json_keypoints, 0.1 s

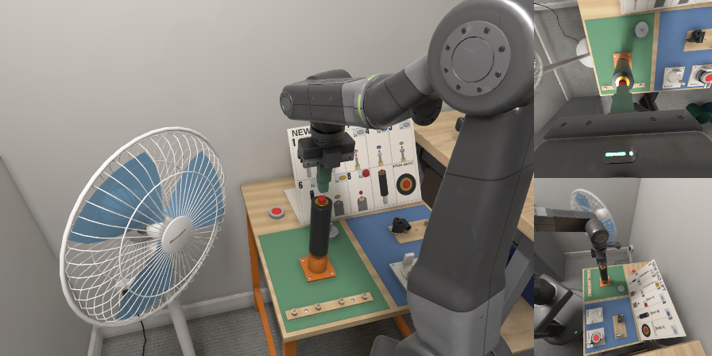R 356 -280 279, 0 0 -100, -77 -64 0, 0. Base. Camera 167 347 765, 38 -72 -58, -89 -45 -3
{"arm": {"points": [355.6, -279.4, 399.3, 363.6, -273.4, 279.3, 348.2, -286.1, 279.3]}, "base": [0.0, 0.0, 0.000]}

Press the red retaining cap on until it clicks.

{"arm": {"points": [353.8, -276.9, 404.7, 377.3, -258.2, 284.7, 331.1, -296.5, 284.7]}, "base": [0.1, 0.0, 0.000]}
